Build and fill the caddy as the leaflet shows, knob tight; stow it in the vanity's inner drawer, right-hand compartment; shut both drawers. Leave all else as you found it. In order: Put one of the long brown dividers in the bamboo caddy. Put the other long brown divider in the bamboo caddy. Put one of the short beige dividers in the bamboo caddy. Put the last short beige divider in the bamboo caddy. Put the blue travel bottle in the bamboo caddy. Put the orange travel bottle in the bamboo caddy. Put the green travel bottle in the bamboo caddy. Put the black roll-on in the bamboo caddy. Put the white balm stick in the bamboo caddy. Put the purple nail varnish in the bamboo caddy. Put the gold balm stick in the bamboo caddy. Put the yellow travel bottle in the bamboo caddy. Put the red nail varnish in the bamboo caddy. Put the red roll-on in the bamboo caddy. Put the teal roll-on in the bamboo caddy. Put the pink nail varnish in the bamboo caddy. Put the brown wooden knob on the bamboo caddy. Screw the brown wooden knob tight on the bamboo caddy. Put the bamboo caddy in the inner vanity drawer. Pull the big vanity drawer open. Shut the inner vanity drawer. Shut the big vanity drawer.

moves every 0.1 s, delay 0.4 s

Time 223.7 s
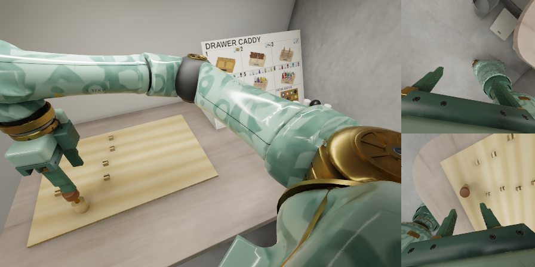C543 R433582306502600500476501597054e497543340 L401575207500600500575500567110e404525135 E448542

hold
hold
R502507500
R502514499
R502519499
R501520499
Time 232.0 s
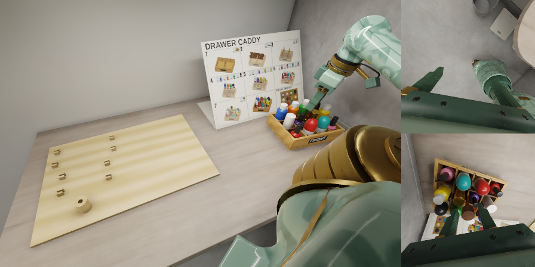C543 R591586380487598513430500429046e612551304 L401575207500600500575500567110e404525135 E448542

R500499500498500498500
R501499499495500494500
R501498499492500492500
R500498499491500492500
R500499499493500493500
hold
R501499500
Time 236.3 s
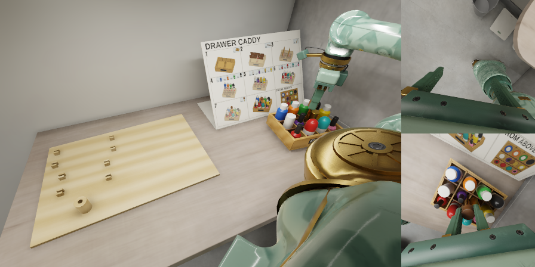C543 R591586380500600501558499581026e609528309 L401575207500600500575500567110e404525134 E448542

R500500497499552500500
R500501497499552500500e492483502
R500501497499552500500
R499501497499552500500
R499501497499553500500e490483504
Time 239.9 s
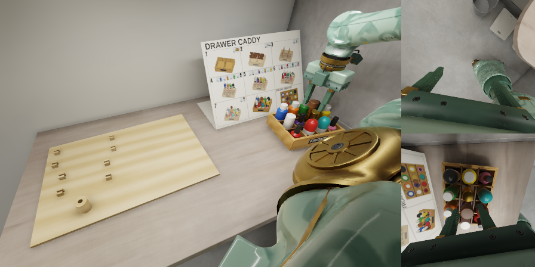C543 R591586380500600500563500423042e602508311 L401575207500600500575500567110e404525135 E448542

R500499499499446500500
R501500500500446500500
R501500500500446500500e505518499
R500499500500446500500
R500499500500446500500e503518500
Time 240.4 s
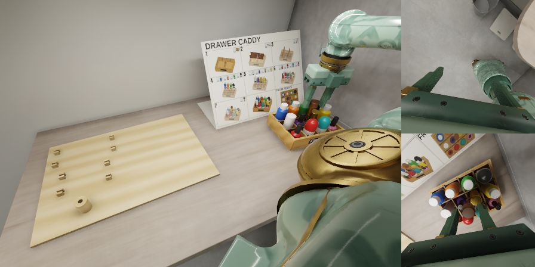C543 R591586380500600500599500514042e607519310 L401575207500600500575500567110e404525135 E448542

R500499500499446500500
R500499500499445500500
R501499500500446500500e502517500
R501500499500446500500
R500500500500446500500
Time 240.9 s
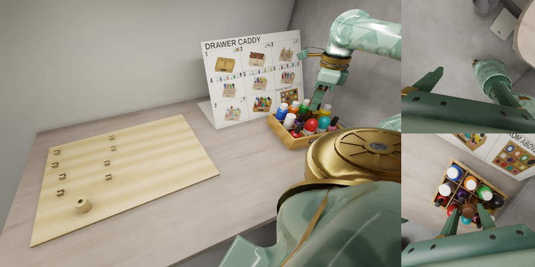C543 R591585379500600500539500592042e610528309 L401574207500600500575500567110e404524135 E448542

R500499500500445500500e500517502
R500499500500446500500
R500500500500447500500
R500500500500448500500e498517503
R500499500500454500500
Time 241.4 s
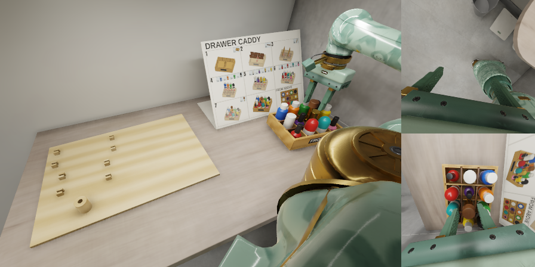C543 R591585379500600500441500581042e610536310 L401574207500600500575500567110e404525134 E448542

R500499500500462500500
R501499499499472500500
R500499499500481500500
R500500500500491500500
hold
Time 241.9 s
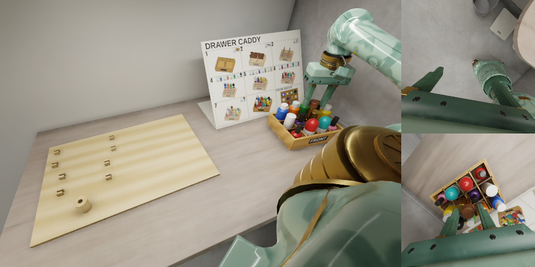C543 R591585379500600501400500501042e610545311 L401574207500600500575500567110e404525134 E448542

R500500500500500500500
R501500500500500500460
R501499499500500500460
R500499499500500500462
hold
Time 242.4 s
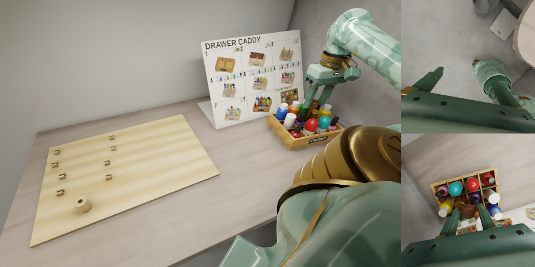C543 R591585379500600500403500477042e609547311 L401574207500600500575500567110e404525134 E448542

R500499500500502500500
R500499500500507500500e500502499
R500499499500515500500
R500499499500525500500
R500499499500535500500
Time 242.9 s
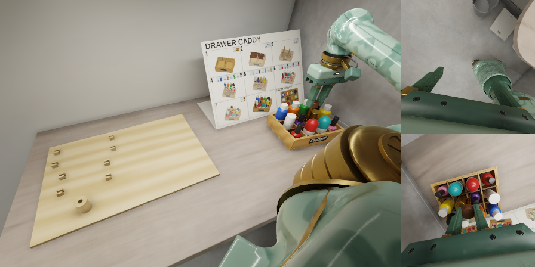C543 R591585379500600500403500477026e609547311 L401574207500600500575500567110e404524134 E448542

R500499499500545500500e502488497
R500499499500551500500
R501500499500553500500e501486498
R501500499500554500500
R501500499500554500500e500484499
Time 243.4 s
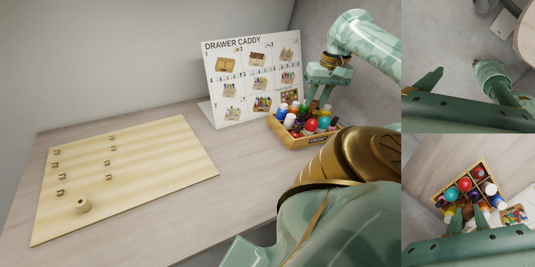C543 R591585379500600500402500522026e610544311 L401575207500600500575500567110e404525134 E448542

R501500499500555500500
R501500499500554500500e499484500
R501500498500554499500
R501500498500555499500e498484500
R501500498499555500500
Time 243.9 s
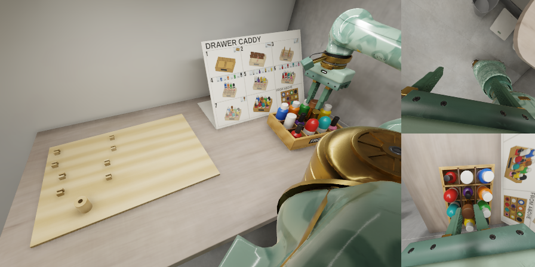C543 R591585380500600501467499594026e610536310 L401574207500600500575500567110e404524134 E448542

R501500498499554500500e497484500
R501500497499555500500
R500500497499555500500e495482501
R500500497499555500500
R500500497499555500500e494482501
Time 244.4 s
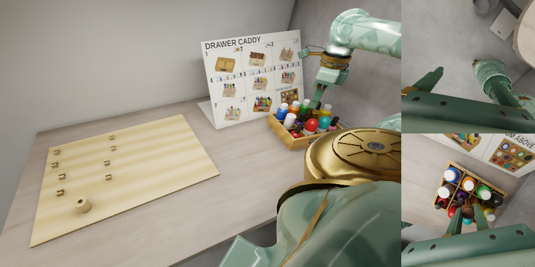C543 R591585380500600501563499577026e609527309 L401575207500600500575500567110e404525134 E448542

R500500497499554500500
R500500497499555500500
R499500497499554500500e490482503
R499501497499555500500
R499501497499555500500
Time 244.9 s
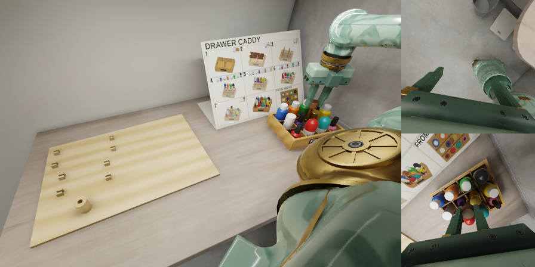C543 R591585380500600501599500485026e607518309 L401575207500600500575500567110e404525134 E448542

R499501497499554500500e487482505
R499501497499554500500
R498501497499555500500
R498501497499553500500
R498501497499547500500
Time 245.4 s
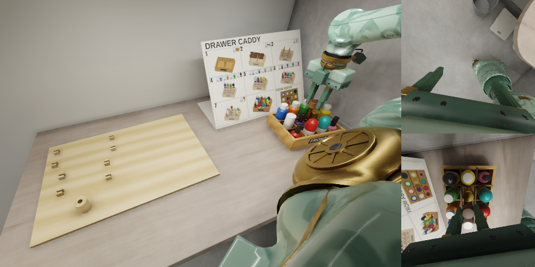C543 R592585380500600501539501408026e601507311 L401574207500600500575500567110e404524134 E448542

R498501497499538500500
R499501498499528500500e492494504
R499501498499519500500
R499501498499509501500
R498501498499503501500
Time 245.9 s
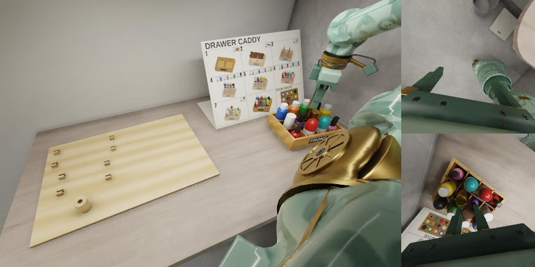C543 R592585380501600501448501414026e592497314 L401574207500600500575500567110e404524134 E448542

hold
hold
R498501498499499501516
hold
hold
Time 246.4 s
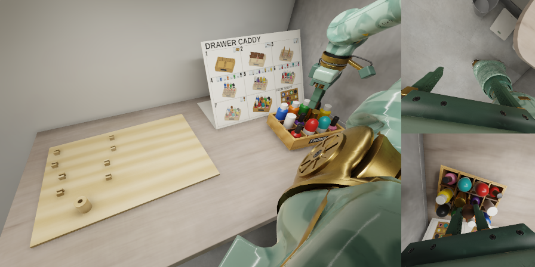C543 R592585380501600501429501430026e590495316 L401574207500600500575500567110e404525134 E448542

hold
R501500500500499500500
R501500500500493500500
R500499499500485500500
R500499499500474500500
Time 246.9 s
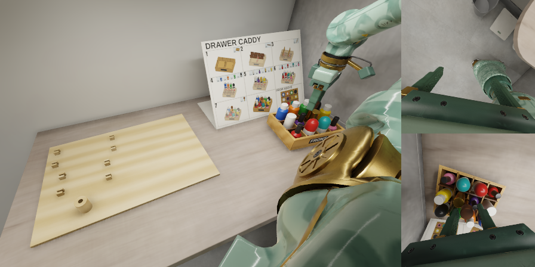C543 R591585379500600500429500429042e590495316 L401574207500600500575500567110e404524134 E448542

R500500500500465500500
R501500500500456500500
R501500500500449500500
R500500500500447500500
R500500500500446500500
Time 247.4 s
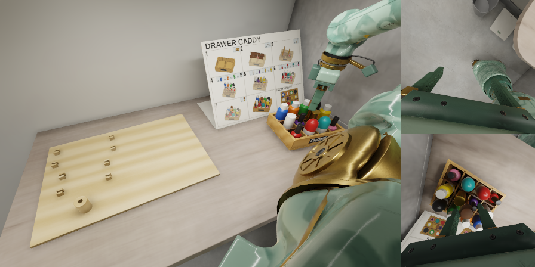C543 R591585379500600500453500412042e592497315 L401574207500600500575500567110e404525134 E448542

R500499499500446500500e515521495
R500499499499446500500
R501500500499446500500
R500500500500446501500
R500500500500445501500e509519498
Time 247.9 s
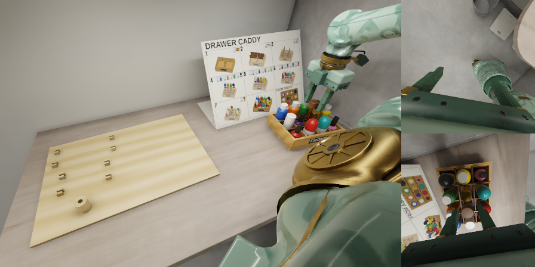C543 R591585379500600501546500411042e600506312 L401574207500600500575500567110e404524134 E448542

R501499500500446500500
R501500500500446500500e507519499
R500500500500446500500
R500499500500446500500e505519500
R500499500500446500500
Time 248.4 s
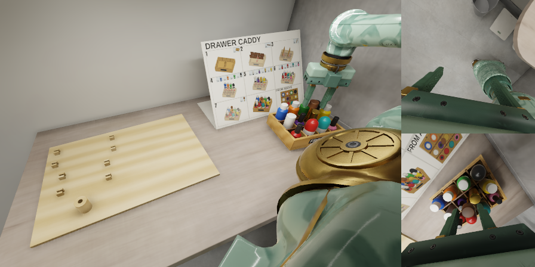C543 R591585379500600500600500494042e606516310 L401574207500600500575500567110e404525135 E448542

R500500500500446500500
R500500500500445500500e502517501
R500500500500446500500
R501500500500446500500e502518500
R501499499500446499500
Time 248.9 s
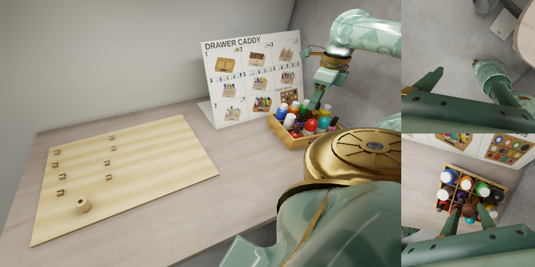C543 R591585380500600500558500582042e609527309 L401575207500600500575500567110e404525135 E448542

R501500499500446499500e500516503
R500500500500446500500
R499500501500445501500
R500499500500446500500e498517504
R500499499500448500500
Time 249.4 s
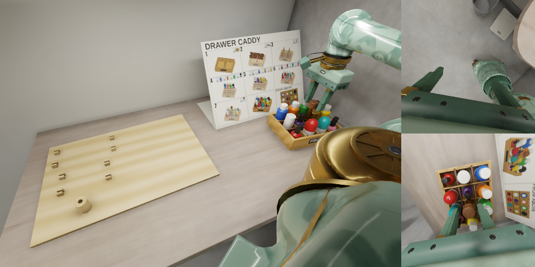C543 R591585379500600500460500592042e610535310 L401575207500600500575500567110e403525135 E448542

R500500500500454500500
R501500500500461500500
R501500500500472500500e498509503
R500500500500481500500
R500500500500491500500
